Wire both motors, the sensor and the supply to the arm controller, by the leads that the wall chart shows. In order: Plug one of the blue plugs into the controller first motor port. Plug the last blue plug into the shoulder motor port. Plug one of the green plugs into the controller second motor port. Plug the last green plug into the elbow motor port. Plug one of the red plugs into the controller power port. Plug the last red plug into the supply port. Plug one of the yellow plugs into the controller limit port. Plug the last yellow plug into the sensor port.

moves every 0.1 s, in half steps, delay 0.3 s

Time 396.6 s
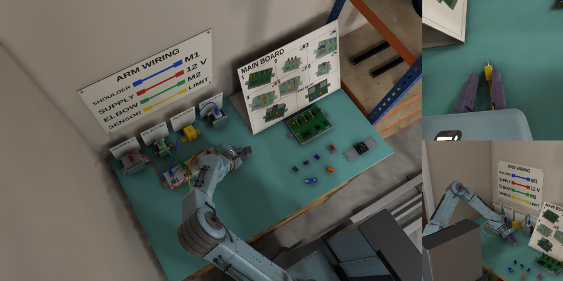C568 R531825364564561546559500419026e493739281

R503504501497500499474
hold
R502504499
hold
hold
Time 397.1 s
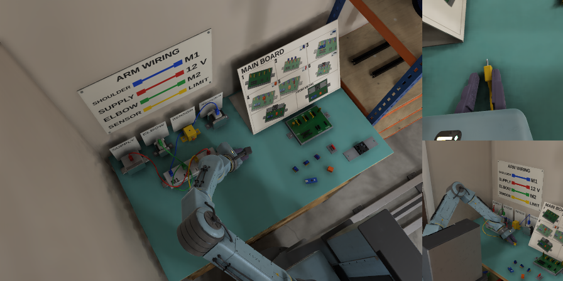C568 R531826364563561547559501419019e493739281

hold
hold
hold
R503486498
R501464497499500503500
R489432497503502512500
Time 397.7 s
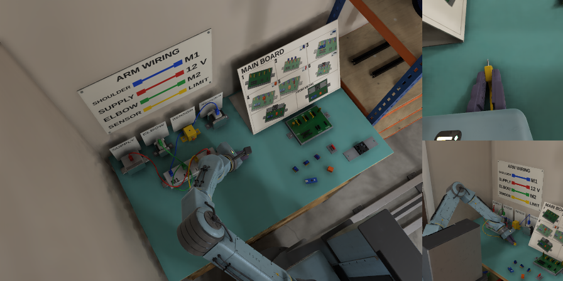C568 R531826364564561547559500419012e493740281

R474412495507504524500
R455402492511510545500
R439404488511516561500
R433406486509518569500
R426408486507520573500
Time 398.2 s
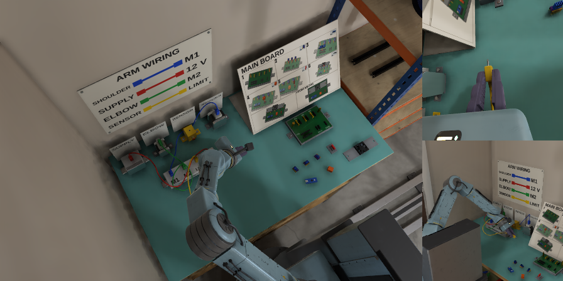C568 R526807363552571548554515417012e504721275

R425416492502524573500
R422428503495526573500
R418448519489528574500
R416470534484526570500
R410486547478526569500
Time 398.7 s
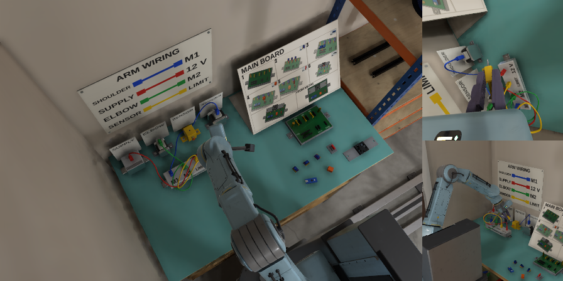C568 R508786360512588546520543412012e525702270

R413496553476526568500
R426514559475522559500
R439536565474520553500e510560590
R459560564479514538500
R476574557484510528500
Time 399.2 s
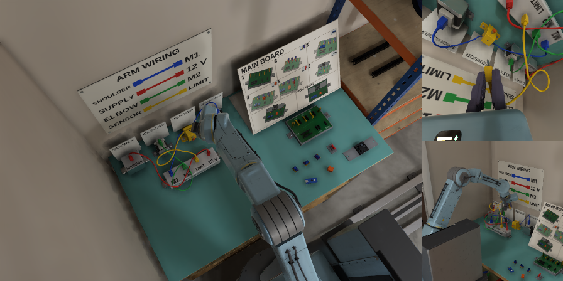C568 R484780372460586531472521406012e537707289

R489578539490506518500
R496574521493504509500
R498558508
R499536503
R502518499
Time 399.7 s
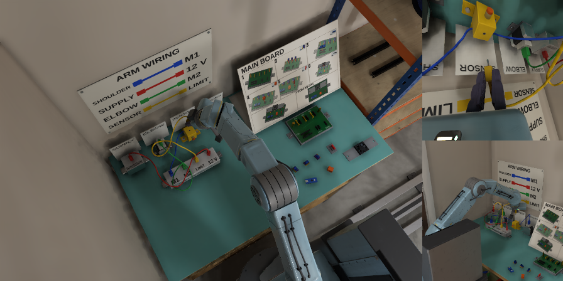C568 R478796384444579524462501407012e538720305

hold
R500502500
hold
hold
hold
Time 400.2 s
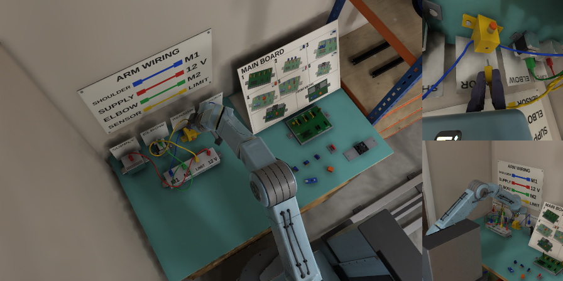C568 R477802385444579524462500408012e539724308

hold
hold
hold
R499516498501500502500
R498530497
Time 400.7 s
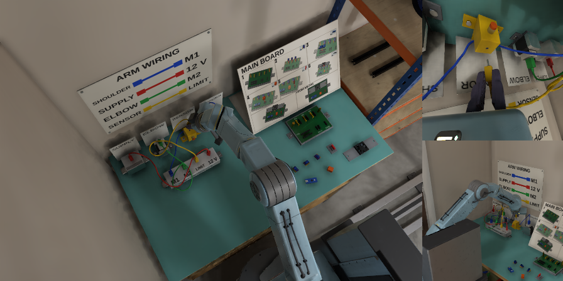C568 R477803385444579524462500408012e538725309

R499526498
R500512500
R502514499
R500520500
hold
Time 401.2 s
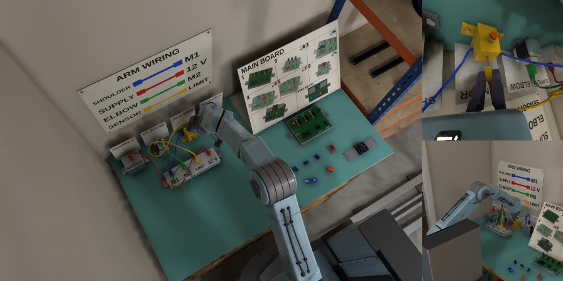C568 R477807384443579524462500408012e539726310

R500508500
hold
hold
R500514500
R500520500
R500520500
